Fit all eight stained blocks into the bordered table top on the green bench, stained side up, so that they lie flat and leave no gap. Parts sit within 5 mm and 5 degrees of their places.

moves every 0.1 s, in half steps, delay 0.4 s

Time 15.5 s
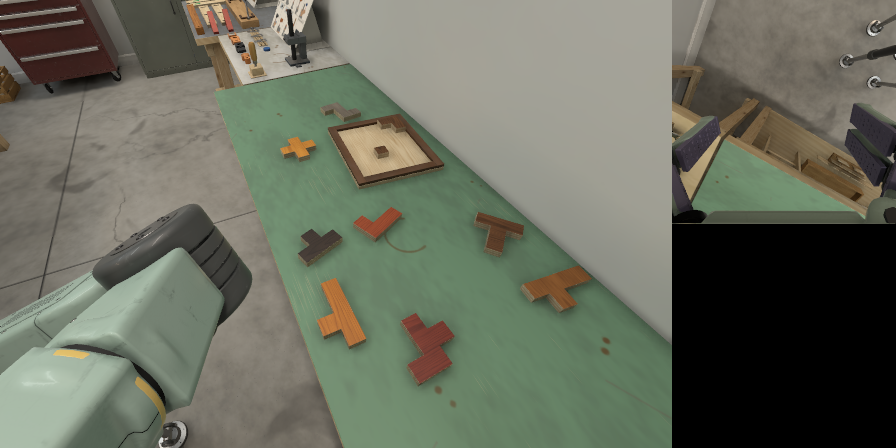C549 R459584192500599487421508560120e463558284

hold
B502501501
B508505502
B518511504
B527517507
B535522509
B541526511
B548531512
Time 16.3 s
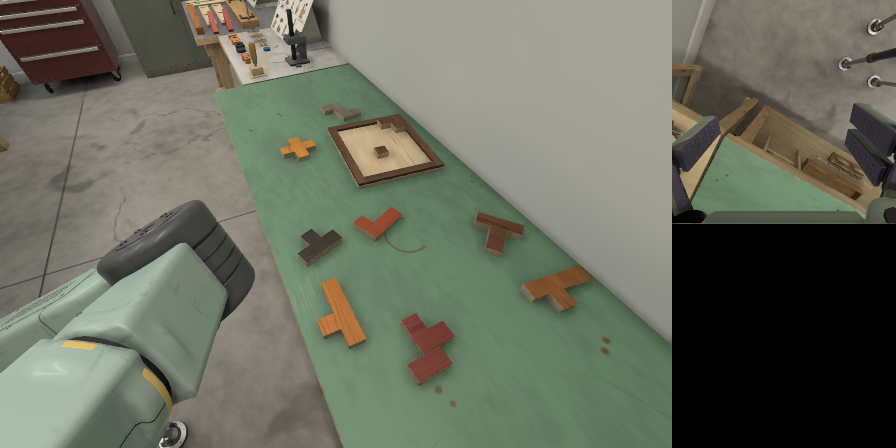C549 R460584194500599487421508560120e464558285

B553534514
B557536515
B559537516
B560538516
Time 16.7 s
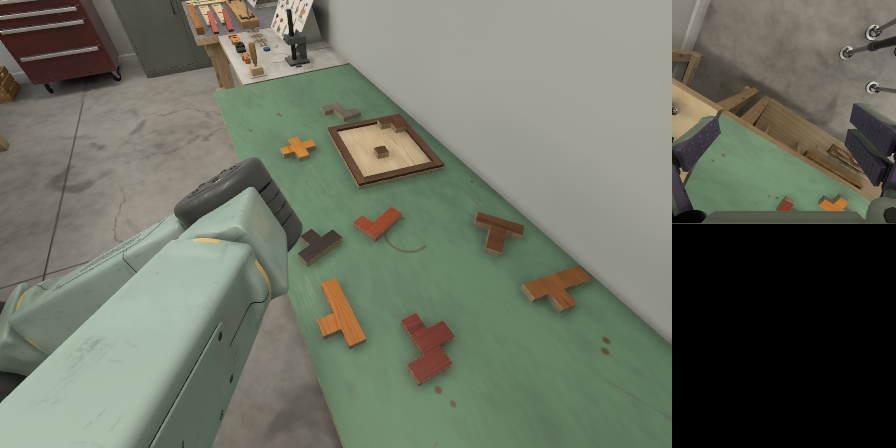C549 R474584211500599487419508558120e474558300

B560539516
B558537515
B555535514
B552533513
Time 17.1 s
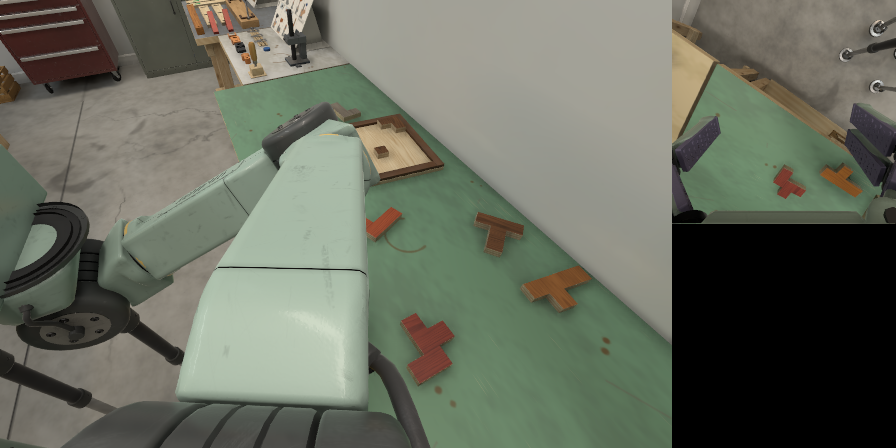C549 R495584238501599487416508554120e491558326

B544529512
B538525510
B531519508
B524514506
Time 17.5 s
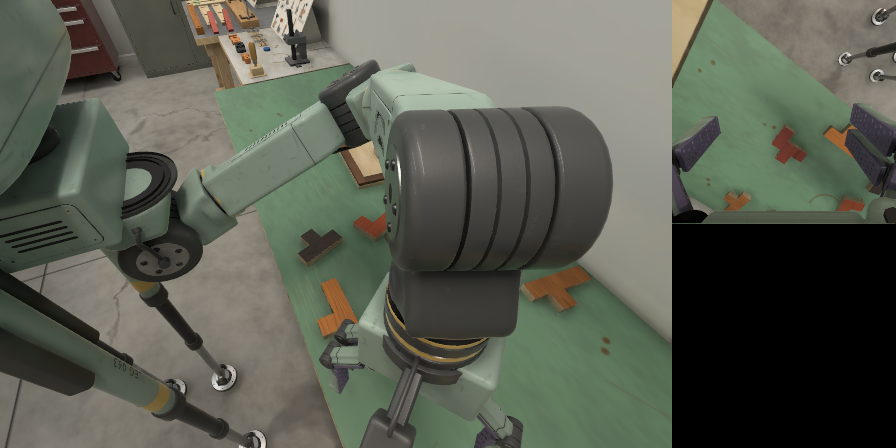C549 R515584266501599486414508551120e507558354

B515509504
hold
hold
hold
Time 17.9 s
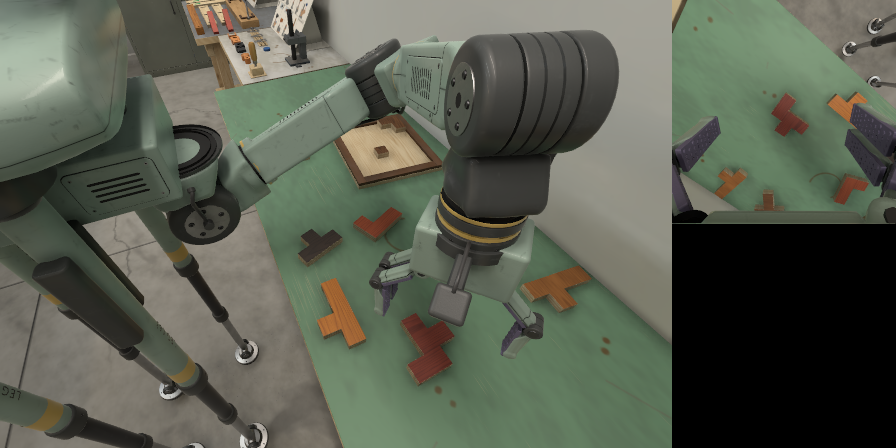C549 R527584284501599486413508548120e517558374

hold
hold
hold
R502500500500498500468
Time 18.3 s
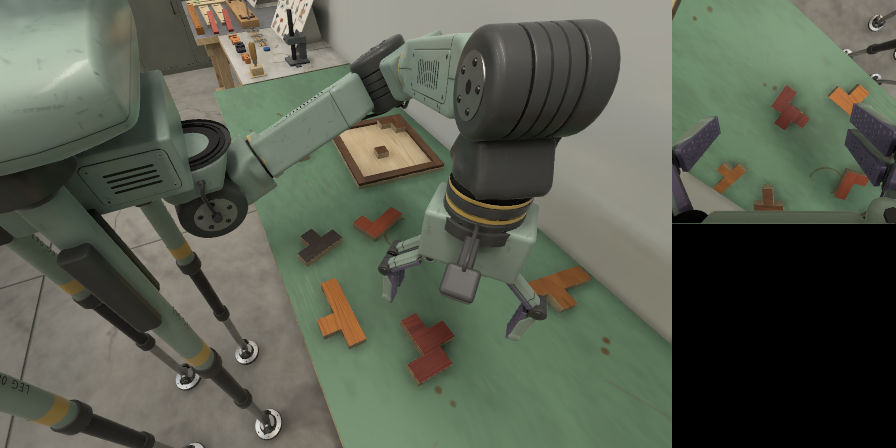C549 R529584287502599487413508548120e519558378

R510504506500492500500
R522506511500482502500
R536512519500468498500
R551516523500458494500
R559518529496450486500
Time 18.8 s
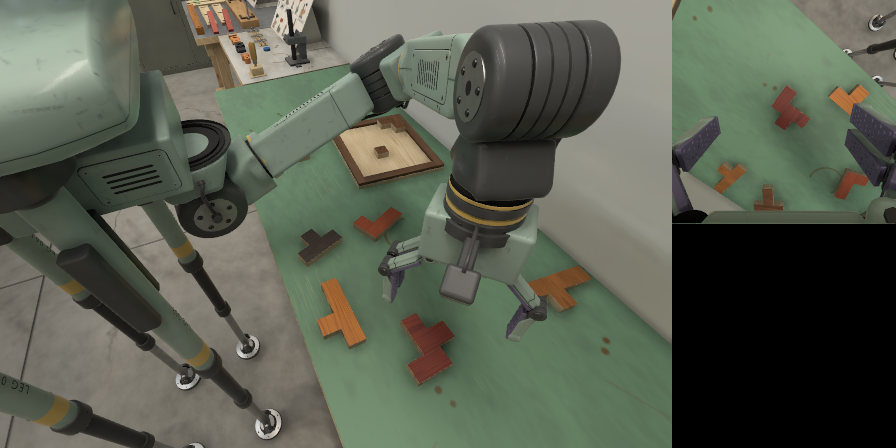C549 R529584287502599487412508548120e519558378

R565520531494446480500
R567522532491442476500
R569524532488442478500e481504536
R571526534486442486500e501534528
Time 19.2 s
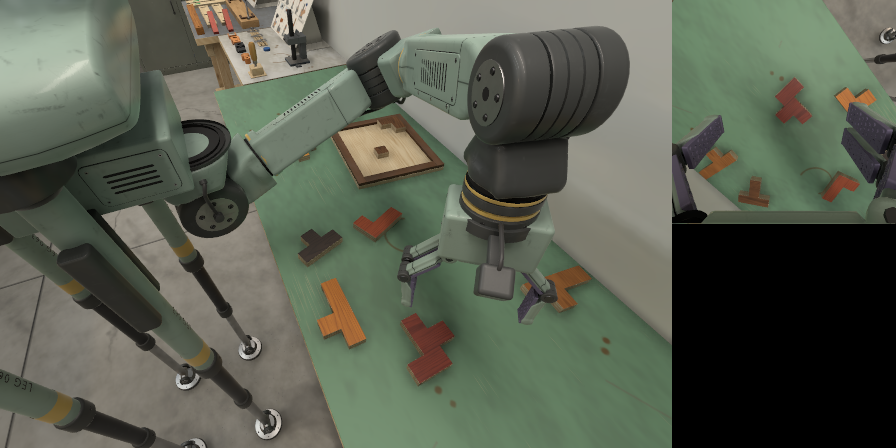C549 R536587290506599487405509529112e517557382

R575530536484440494500e508544520
R575534536484438498500
R573534536484440500500
R571534536484442502500
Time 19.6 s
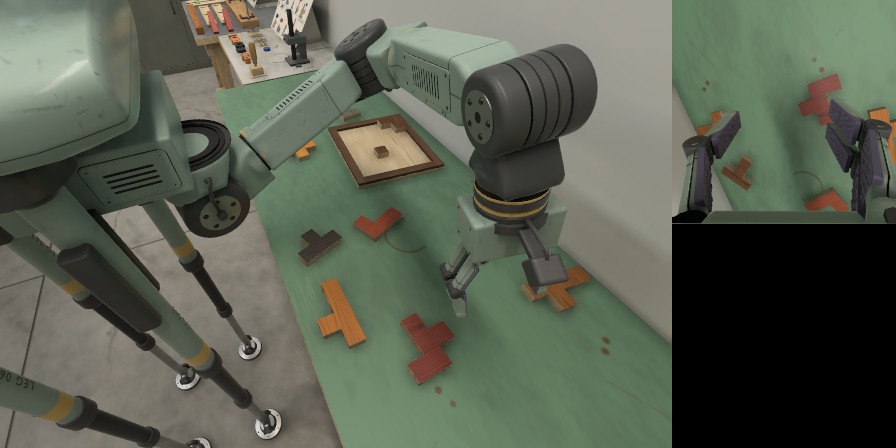C549 R549591297525596487403523489088e513556389

R575538536482440502500
R575540536482440502500
R573542536482440502500
R571546536484440504500
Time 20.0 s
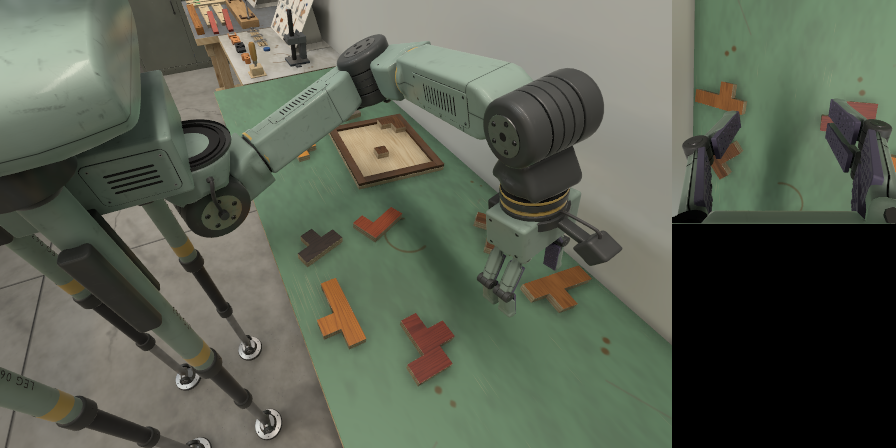C549 R564598304532594489418521447088e514562392

R569548532486444510500
R565546533488446520500
R561548531493448530500
R555550529497450534500
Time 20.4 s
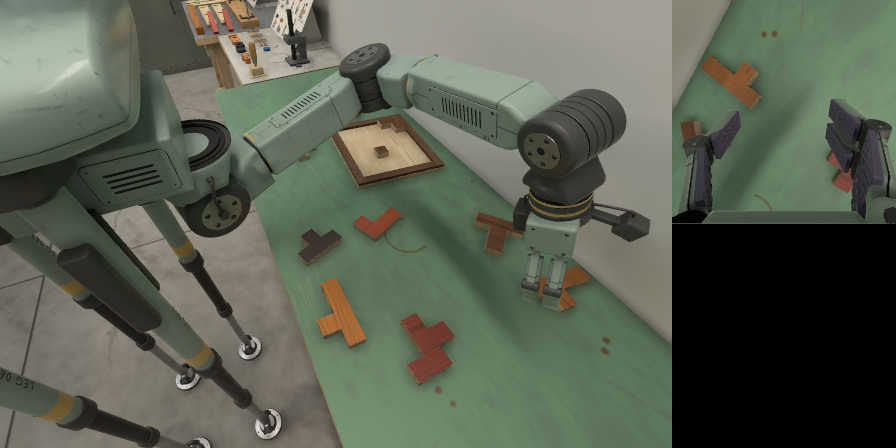C549 R580606312533594491448510415088e515567394

R553552527499452534500
R551552527501454530500
R547550523502458522500
R536542517504466512500
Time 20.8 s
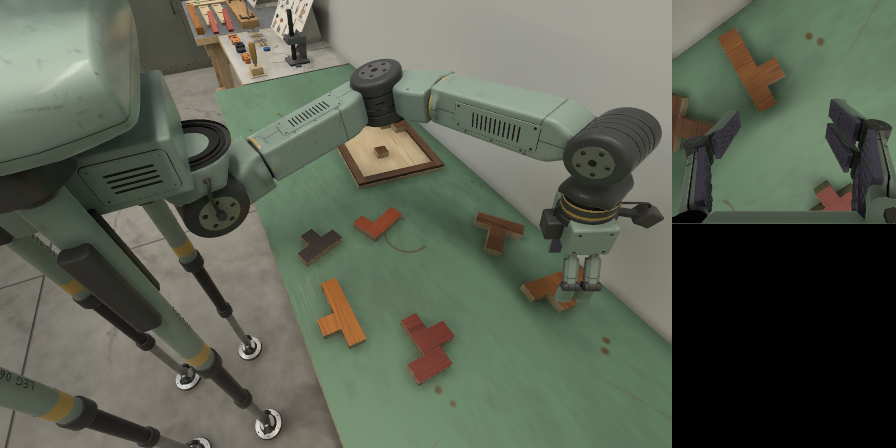C549 R594616319522597495485498401088e520571388

R526532513504476504500
R514516508
R506508502500496498500
hold
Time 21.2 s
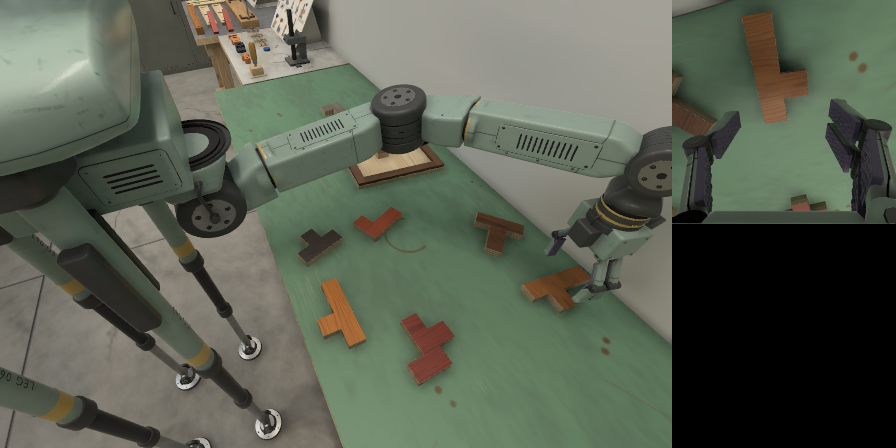C549 R604627324502600498518498402088e527577373

hold
R500498500
hold
R500498500
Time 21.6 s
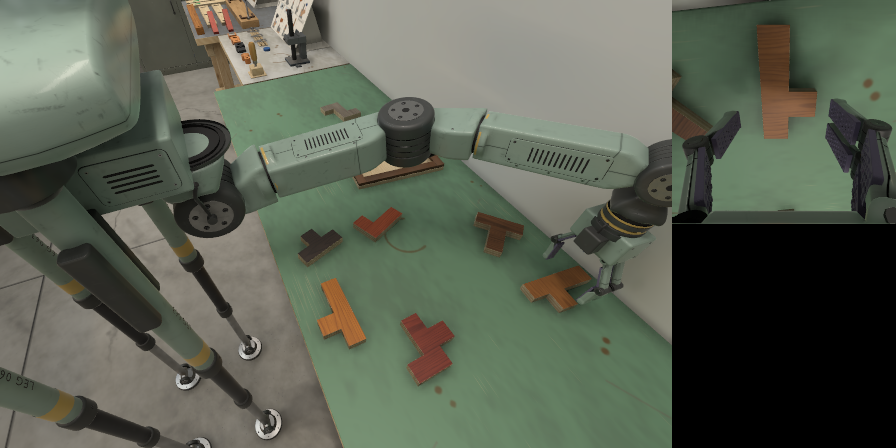C549 R608631326499600500529500404088e529579369

hold
R500498498
hold
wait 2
R500516496
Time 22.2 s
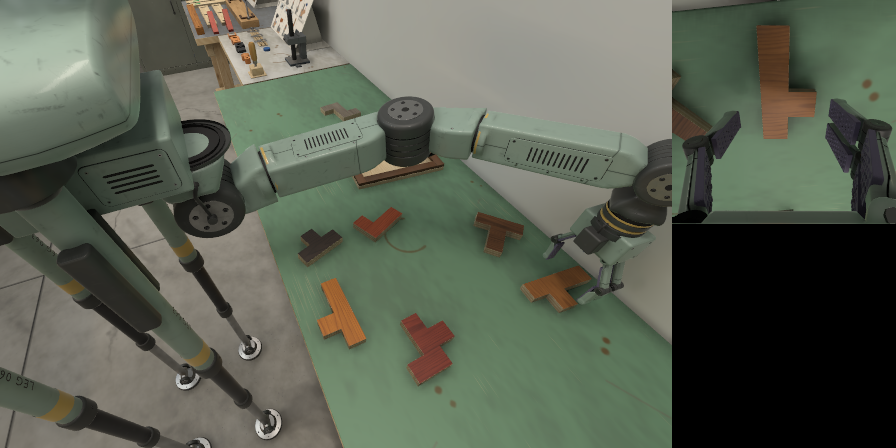C549 R608631326500600500530500404088e529579369

R500532492
R500548492
R500550496
R500544500
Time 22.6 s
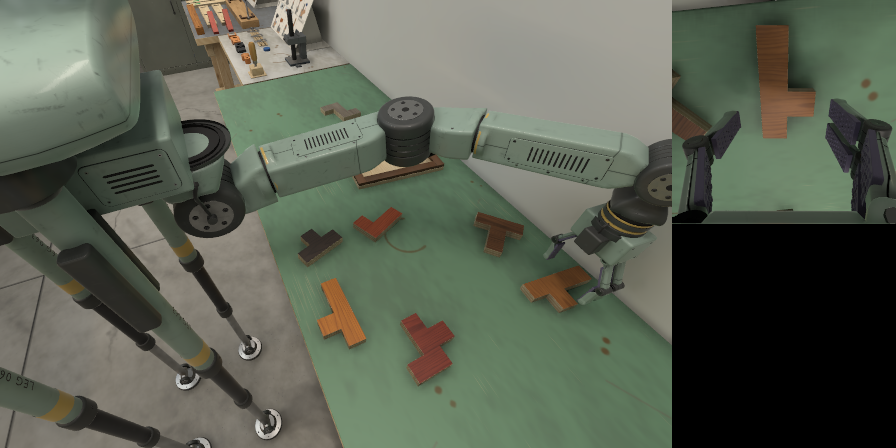C549 R608631326500600500529500404088e529579369

R500530502
R500514500
R500504500500502500500
R500500500
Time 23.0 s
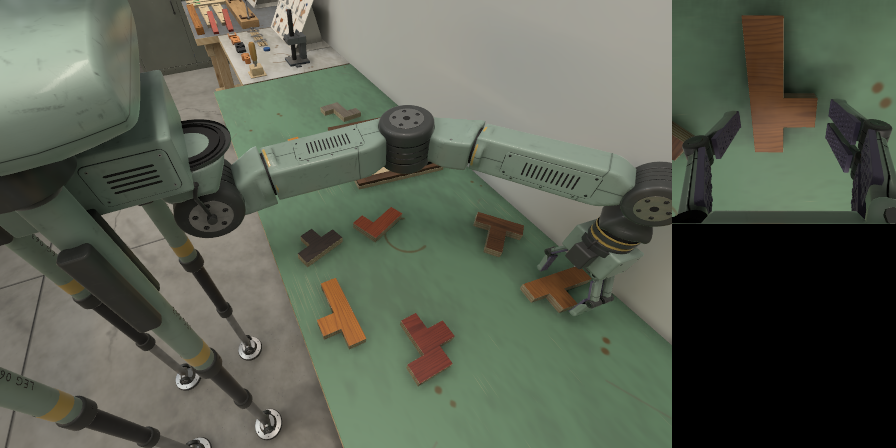C549 R608639324500600500529500404088e529583369

R500500500500500500460
R500500500500500500460
R500500500500500500460
R500500500500500500460
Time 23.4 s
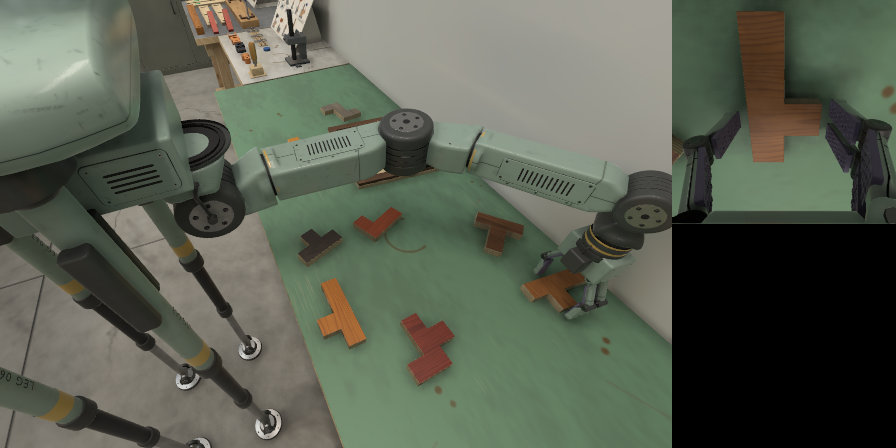C549 R608643325500600500529500404088e529585369

R500500500500500500460
R500500500500500500490
R500500500500500500490
R500500500500500500490
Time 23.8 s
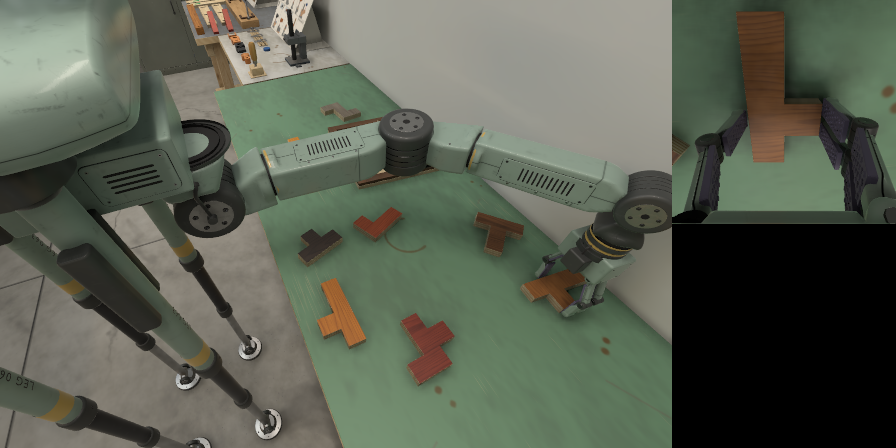C549 R608643325500600500529500404072e529585369

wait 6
R500502500
hold
hold
R498484502
R496464508500502500500
R489444528500510496500
R479436550500518492500
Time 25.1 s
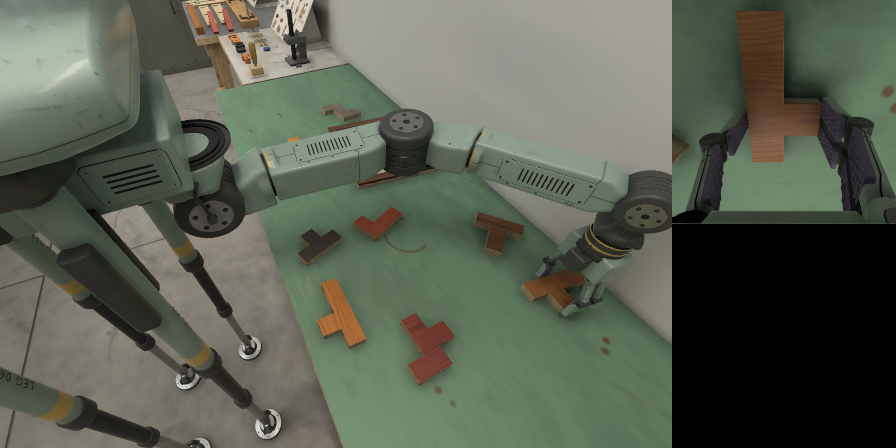C549 R608643325500600500529500404071e529585369

R468440581502528482500
R460452599503536472500
R455468613507538462500
R455480615511538462500
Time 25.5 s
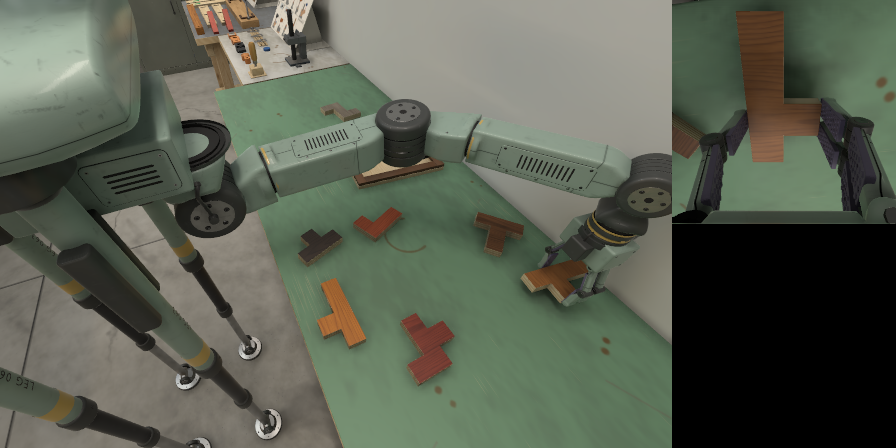C549 R606635328502600500524500403071e528582372

R453492615517540470500
R451498619522540482500
R449500619524540495500
R449500621524538503500
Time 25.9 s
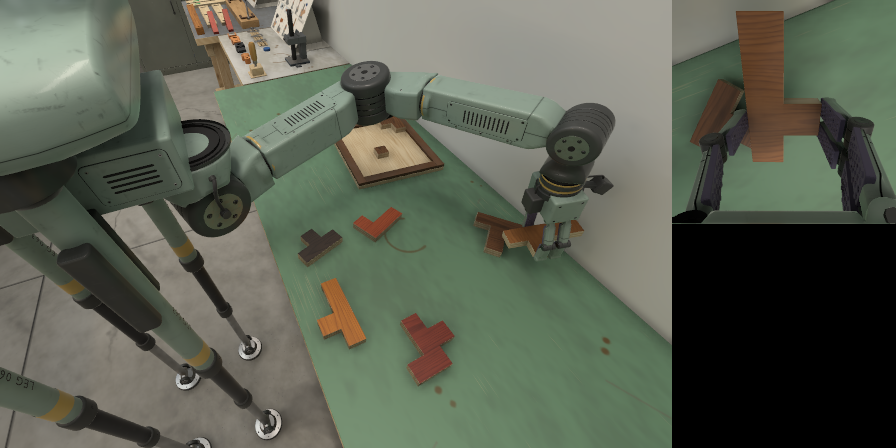C549 R598626348524597501500501400071e514575398

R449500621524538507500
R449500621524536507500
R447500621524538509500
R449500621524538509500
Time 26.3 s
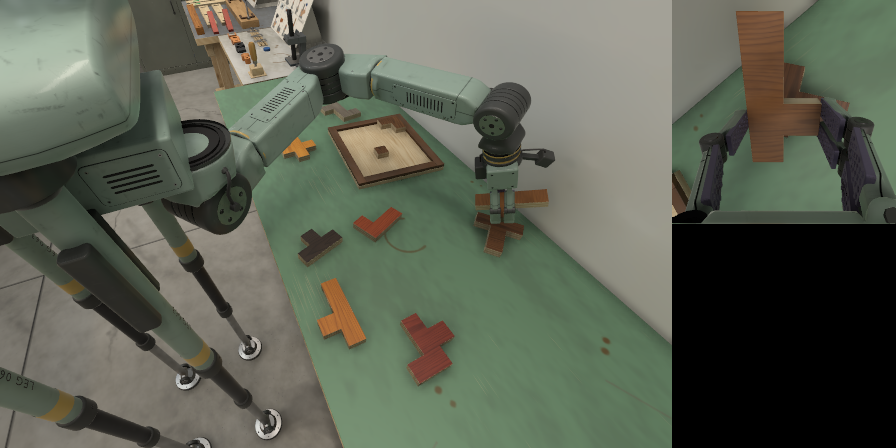C549 R588626373536593507472517406071e493574418

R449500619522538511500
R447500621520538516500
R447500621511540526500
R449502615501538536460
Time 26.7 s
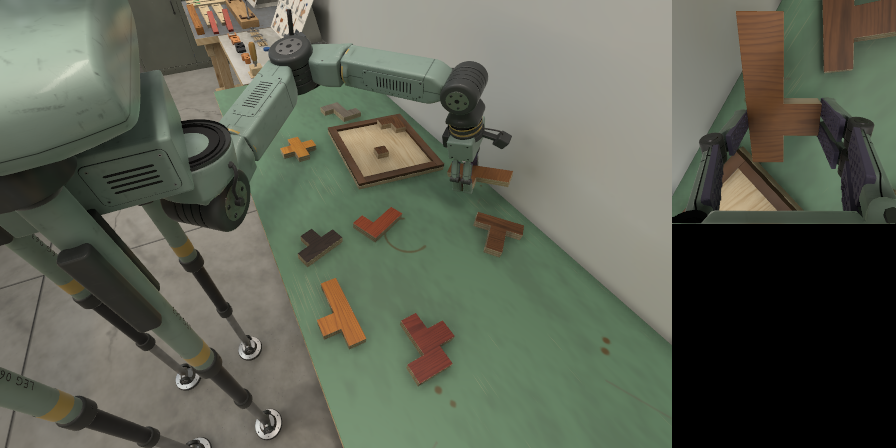C549 R577626398534593513447530421071e476573427

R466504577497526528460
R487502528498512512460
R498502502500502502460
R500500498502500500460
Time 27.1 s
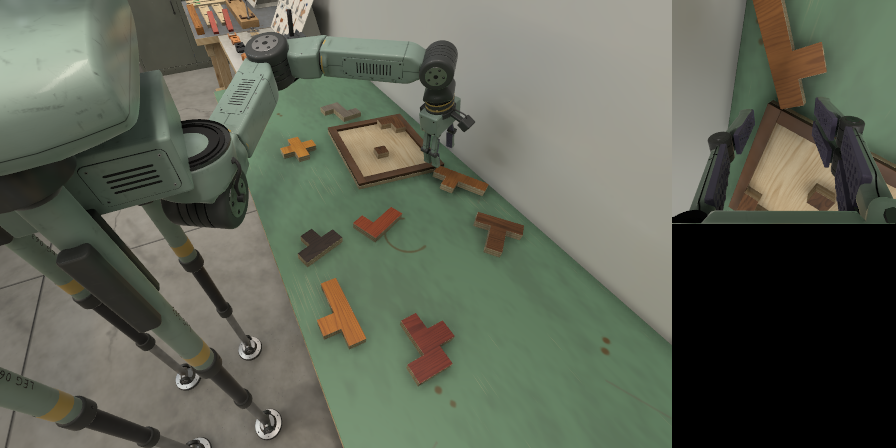C549 R566626423525596514424528442061e463572431

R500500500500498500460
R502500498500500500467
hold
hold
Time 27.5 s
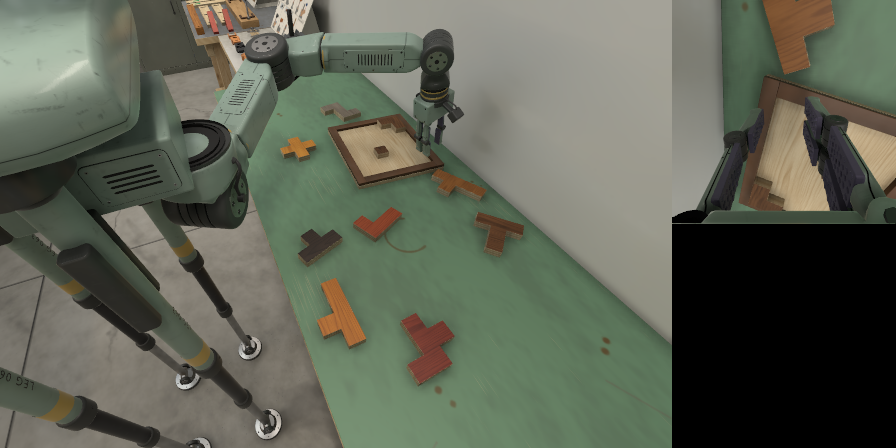C549 R563626429517598511417520448038e462572432

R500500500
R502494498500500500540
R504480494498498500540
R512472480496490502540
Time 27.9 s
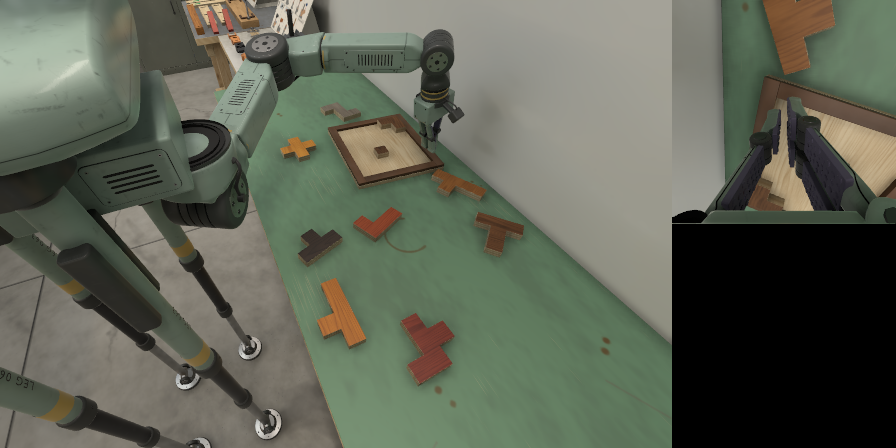C549 R563626429517598511417520448002e463572432

R527476459494480502540
R541486437490472506540
R546498427486468514540
R544512429484468518540
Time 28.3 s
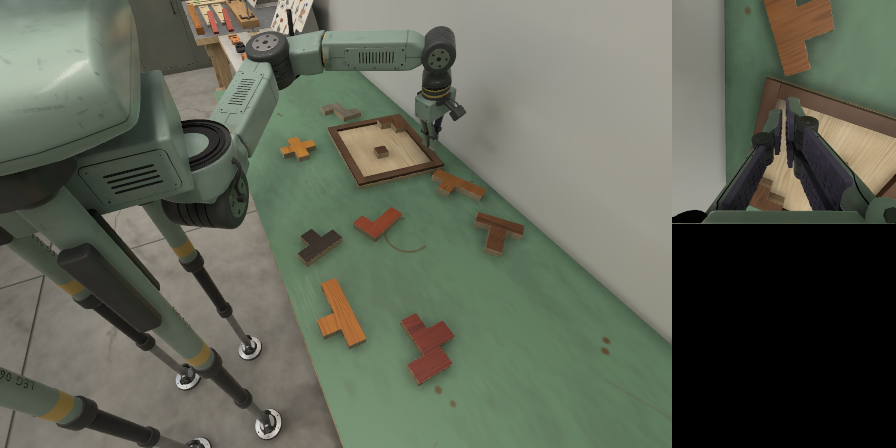C549 R563624428517598510417520447007e463572431

R531536449486476518540
R517548470490484514540
R508546486496492506533
R504530494
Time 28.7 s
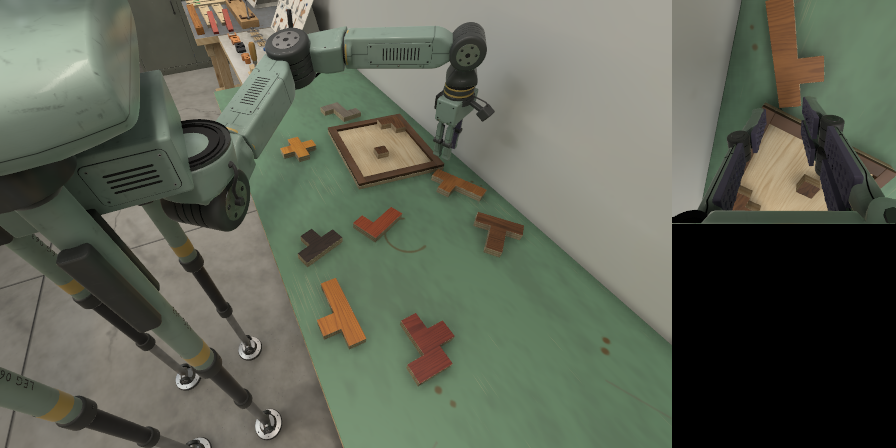C549 R572622416508600505429510431042e475569427

R500514498
hold
hold
R500500500
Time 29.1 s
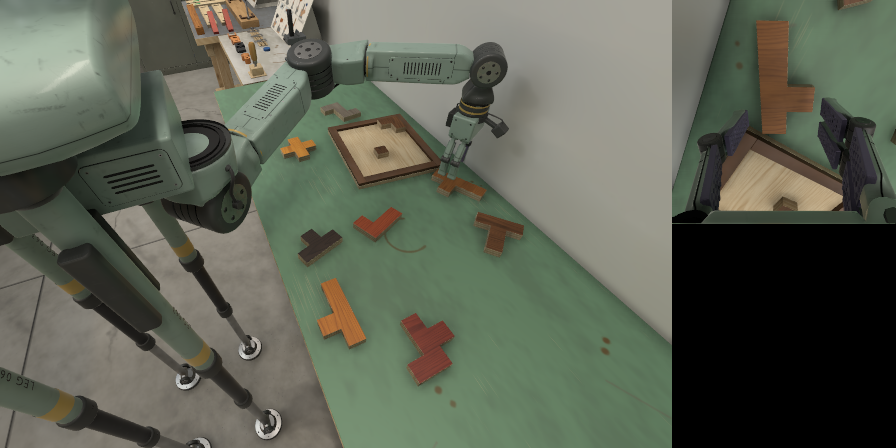C549 R575630410500600500436500423078e486573423

R500506498
R500520496498502502500
R500536494
R500546496500502500500
R500544498
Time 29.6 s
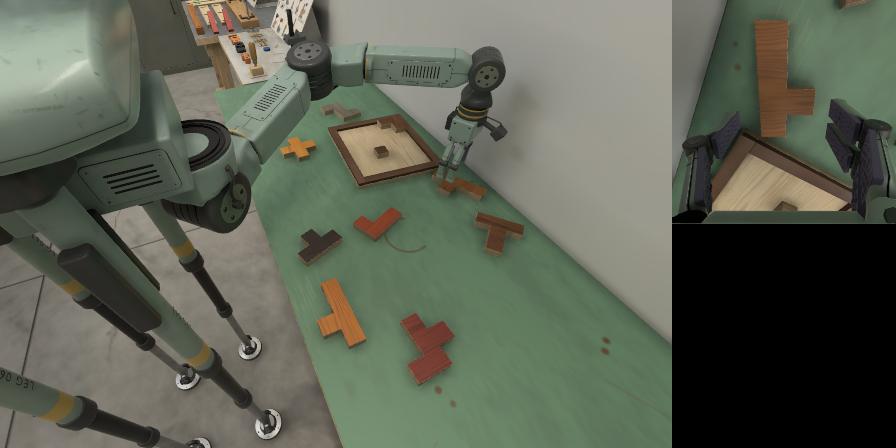C549 R575631410500600500436501423088e485574423

R500534500
R500522500
hold
hold
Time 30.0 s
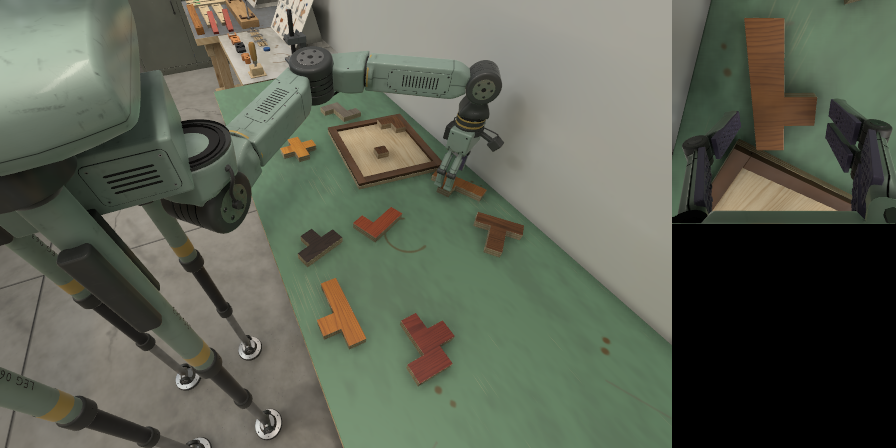C549 R575639409500600500435500424088e486577423

R500498500500500500460
R500500500500500500460
R500500500500500500460
R500500500500500500460
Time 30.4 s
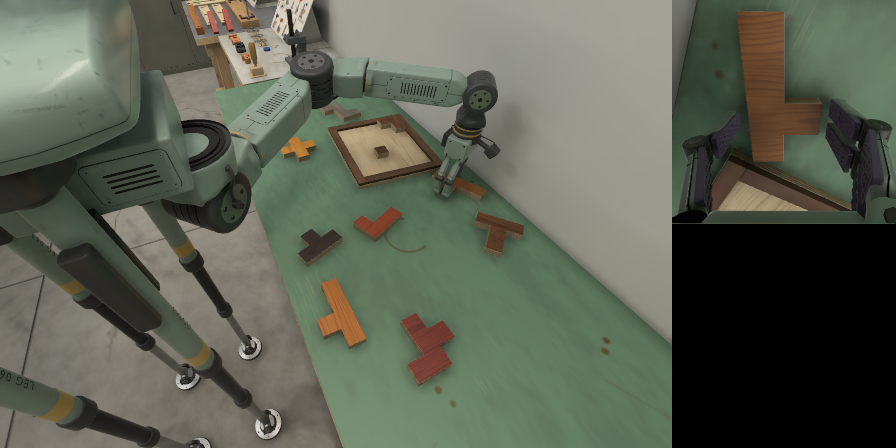C549 R575643409500600500435500424088e486579424

R500500500500500500460
R500500500500500500490
R500500500500500500490
R500500500500500500490
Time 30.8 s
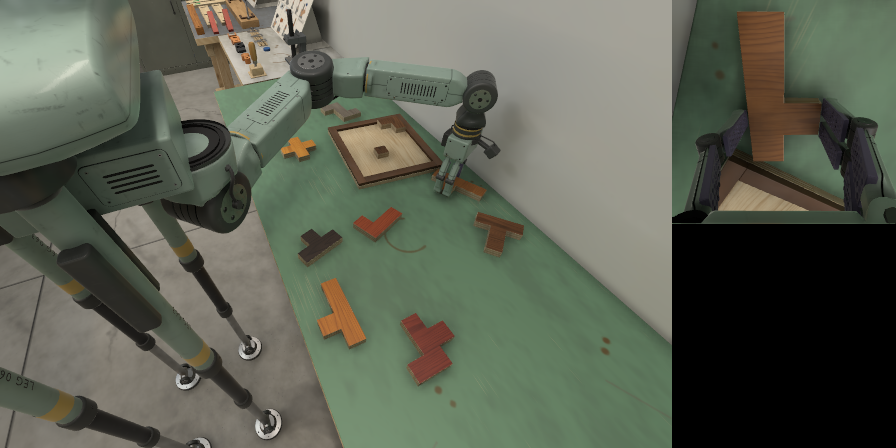C549 R575643409500600500435500424071e486579424

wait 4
R500482500
R498462504500502500500
R494438514502506496500
R489430526506510490500
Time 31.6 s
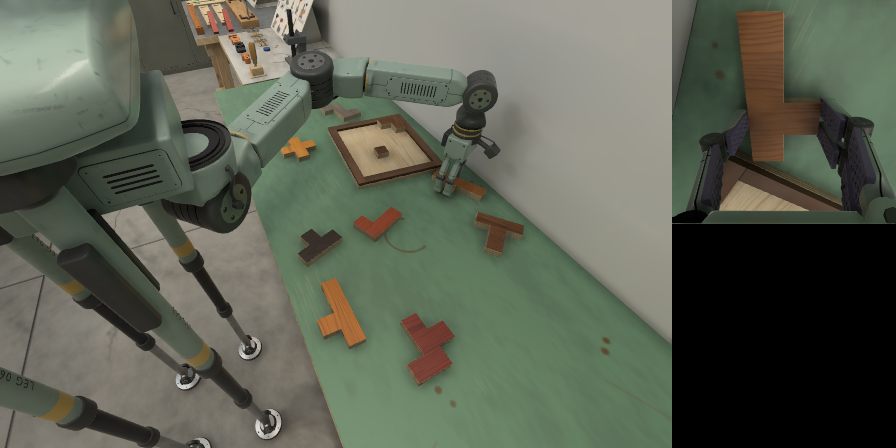C549 R575643409500600500435500424071e486579424

R483436540515514476500
R477456553523518465500
R466476571525526469500
R458490587524532481500
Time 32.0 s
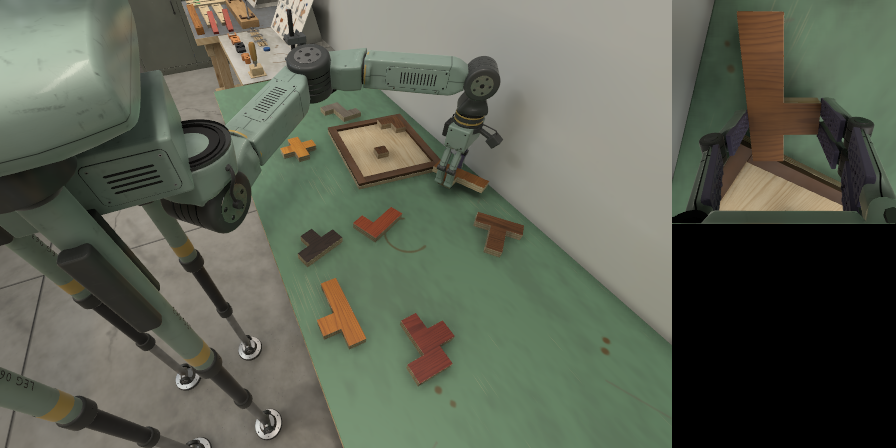C549 R574634411502600501433502426071e485576424

R450498601520536496500
R446500607514538510500
R452502589499532526500
R464506567485526536500
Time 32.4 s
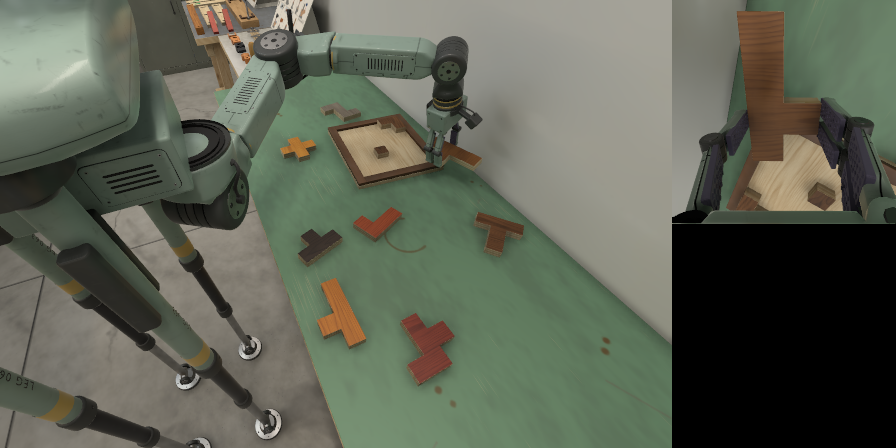C549 R568626423523596515425527439071e468570430

R473512551479520536500
R475520543479518530500
R481528528486512518500
R490530516494508506500
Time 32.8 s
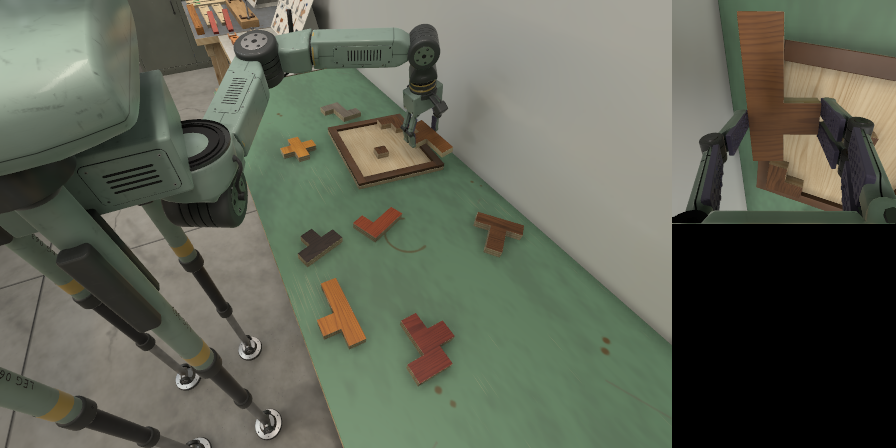C549 R558626443517598513410521461071e457571433

R496520506
hold
hold
hold
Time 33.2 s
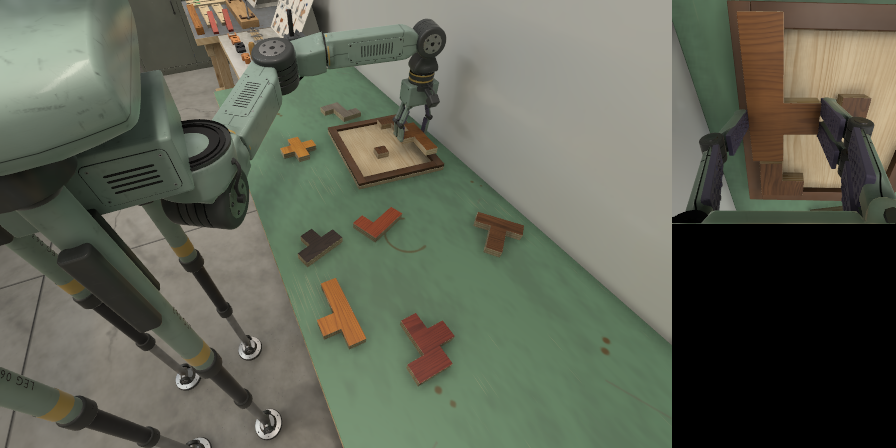C549 R554631450500600500405500470071e465575431

R502506502
R502514504
R502516504
R500512502
R500510500502500500500
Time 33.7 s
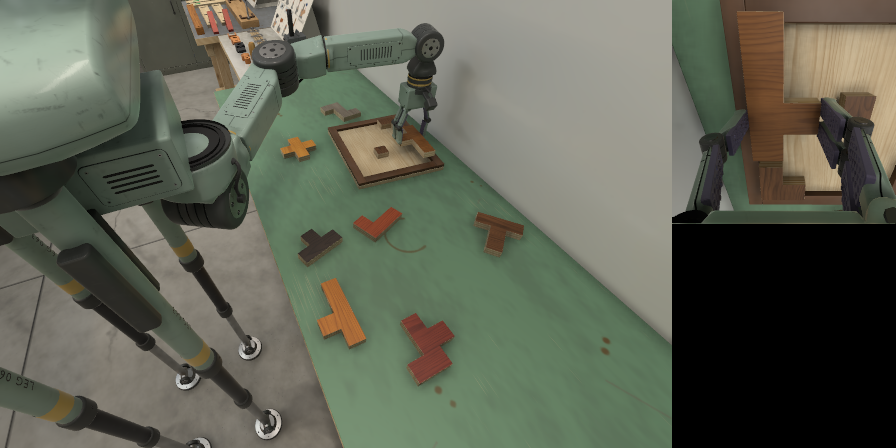C549 R553632451500600500404500471071e465576432

R500514500
R500516500
R500516500
R500514500
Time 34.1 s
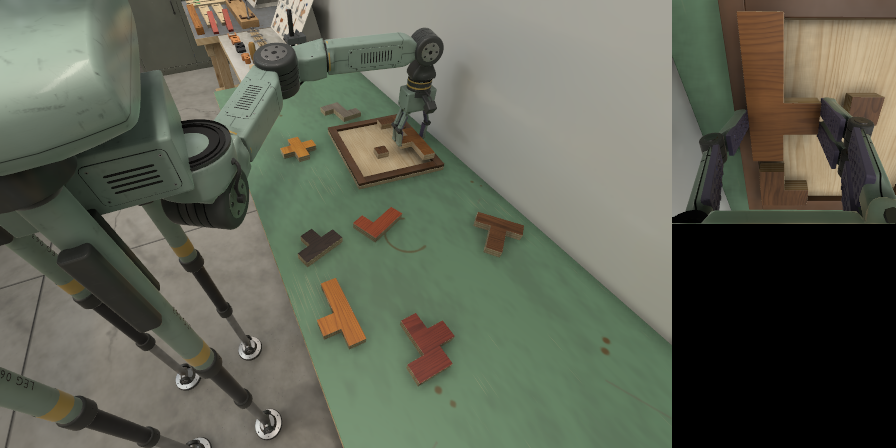C549 R554635452500600500404500471071e466577432

R500512500
hold
hold
R500502500500500500510
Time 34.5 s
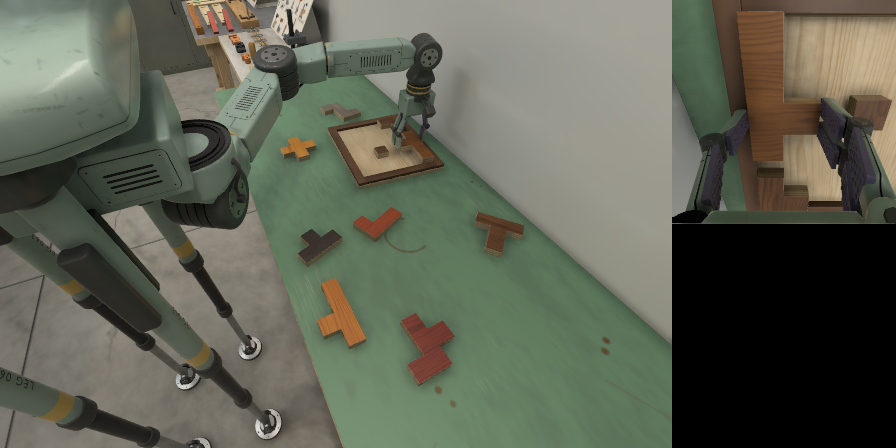C549 R554638452500600500404500471071e465579432

R500502500500500500507
hold
hold
R500496500
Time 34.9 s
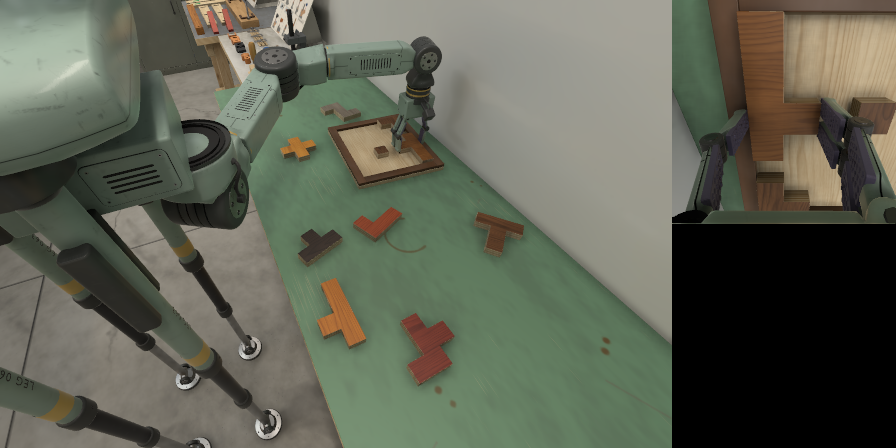C549 R554640452500600500404500471071e465579432

R500480500
R498458502500496500540
R488436510504486494540
R478428518508472488540
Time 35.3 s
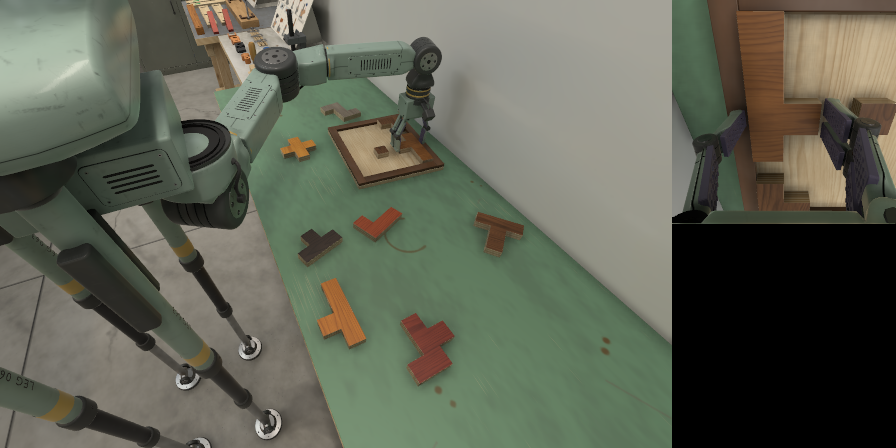C549 R554640452500600500404500471078e465579432

R469438527515462478535
R467460529521458470500
R461478533523454467500
R459488535521452470500
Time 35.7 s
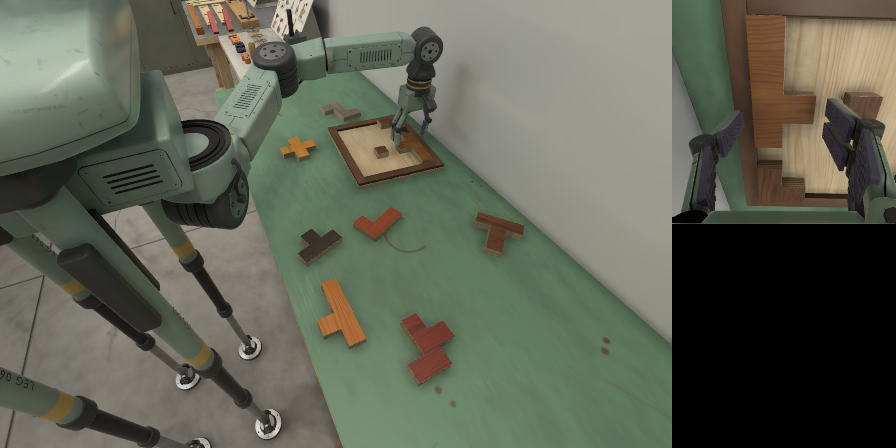C549 R553632452501600501405502467085e464576432

R455494539509446476500e426502500
R449498539498442480500e444506499
R445500543492440484500
R445502541490440486500
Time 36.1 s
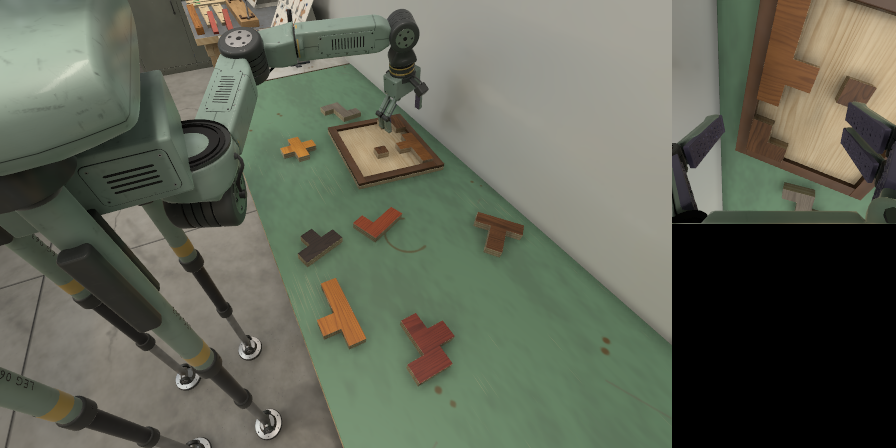C549 R546623458518597518421525443118e446569433

R445502541490440486500
R445502541488440484500
R447500541486440484500
R449500541482442484500
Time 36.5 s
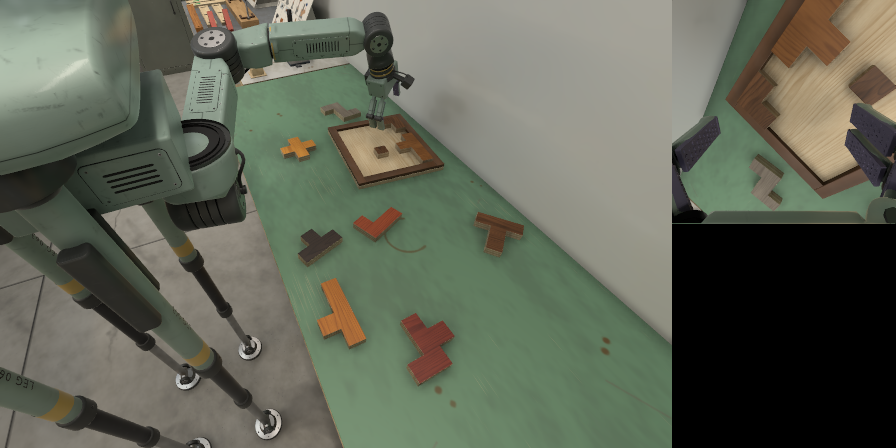C549 R536622466523593529455536419120e433569433

R451502535476448483500
R453506533470452479500
R459510531471458477500
R467514527476464479500
